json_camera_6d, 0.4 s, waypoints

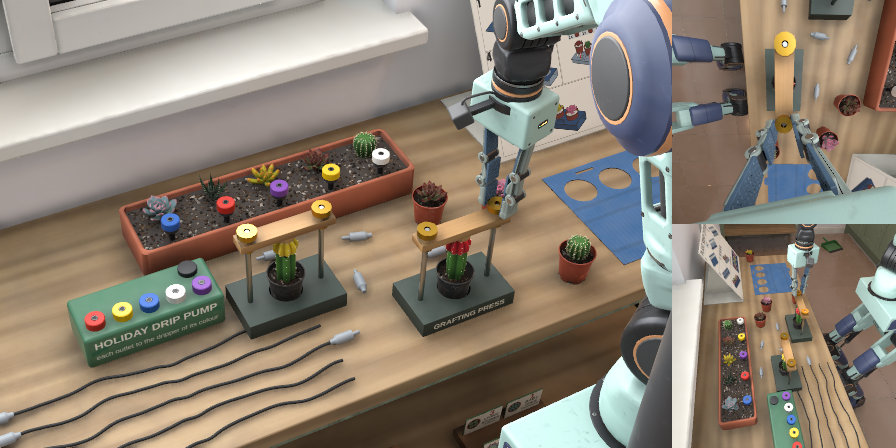R 221 -38 1515, -2 73 69, -68 -52 53, 25. Base. Camera 1183, 2 -73 -68
{"arm": {"position": [0.221, -0.038, 1.515], "rotation": [-0.736, 0.454, -0.502, -0.677, -0.516, 0.526], "gripper": 0.025}, "base": [0.000, 0.000, 0.000]}

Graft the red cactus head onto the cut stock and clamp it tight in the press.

{"arm": {"position": [0.220, -0.037, 1.515], "rotation": [-0.973, -0.172, 0.153, 0.229, -0.665, 0.711], "gripper": 0.016}, "base": [0.000, 0.000, 0.000]}
